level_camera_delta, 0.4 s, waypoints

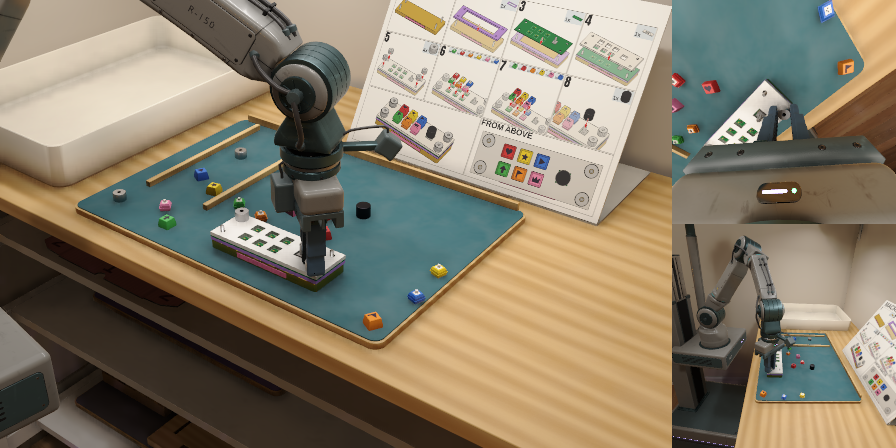R -30 598 913, -1 100 0, 24 0 -97, 17. Camera 1428, 0 52 86, 100 0 0

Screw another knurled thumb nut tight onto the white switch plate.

R500499499500418500515
